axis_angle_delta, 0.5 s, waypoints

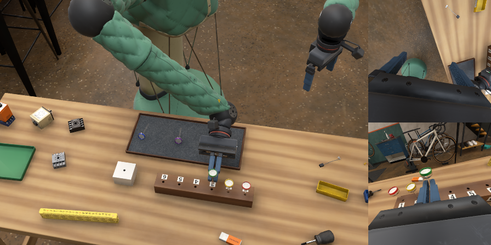R 784 -565 92, 55 -79 -25, -82 -57 0, 5. L 823 -143 234, 0 0 -100, 0 -100 0, 110. Camera 1232 -1063 1165, -47 42 -77, 69 72 -3

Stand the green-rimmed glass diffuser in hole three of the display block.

right position: 0.1 -0.4 -1.4; rotation: -0.78 -0.61 0.11 1.1; gripper: 0.6
left position: -0.1 0.0 0.0
